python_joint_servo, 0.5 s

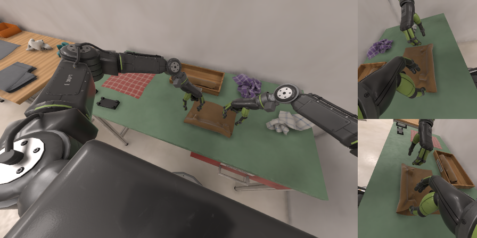R joints 75 41 -87 89 108 -57 -23, 463 -93 940, -31 8 -95, 39 92 -5, 48, tips 15 16 124, 23 77 125, 6 79 126, -9 40 66, -22 39 60. L joints 86 42 -104 91 120 -47 -27, 459 102 937, -30 -9 -95, -41 91 5, 50, tips 15 -14 124, 24 -79 126, 6 -79 125, -10 -40 66, -22 -39 60. Torso joints 475. Base. Head 22 58. Camera 88 26 1429, 49 20 -85, 38 -93 0
right.servo_j([1.305, 0.719, -1.516, 1.552, 1.892, -0.991, -0.403])
right.gripper.move(0.048)
right.move_thumb(0.015, 0.016, 0.124)
right.move_index(0.023, 0.077, 0.125)
right.move_middle(0.006, 0.079, 0.126)
right.move_ring(-0.009, 0.040, 0.066)
right.move_little(-0.022, 0.039, 0.060)
left.servo_j([1.502, 0.740, -1.820, 1.583, 2.088, -0.824, -0.476])
left.gripper.move(0.050)
left.move_thumb(0.015, -0.014, 0.124)
left.move_index(0.024, -0.079, 0.126)
left.move_middle(0.006, -0.079, 0.125)
left.move_ring(-0.010, -0.040, 0.066)
left.move_little(-0.022, -0.039, 0.060)
torso.move(0.475)
base.move(0.000, 0.000, 0.000)
head.move(0.385, 1.012)

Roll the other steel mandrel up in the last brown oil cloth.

right.servo_j([1.353, 0.822, -1.608, 1.786, 1.596, -0.798, 0.109])
right.gripper.move(0.024)
right.move_thumb(0.015, 0.028, 0.125)
right.move_index(0.023, 0.065, 0.126)
right.move_middle(0.006, 0.066, 0.126)
right.move_ring(-0.009, 0.040, 0.067)
right.move_little(-0.021, 0.039, 0.060)
left.servo_j([1.661, 0.797, -2.036, 1.811, 1.788, -0.557, 0.079])
left.gripper.move(0.024)
left.move_thumb(0.015, -0.026, 0.124)
left.move_index(0.024, -0.065, 0.126)
left.move_middle(0.006, -0.066, 0.125)
left.move_little(-0.021, -0.039, 0.060)
torso.move(0.473)
head.move(0.383, 1.012)
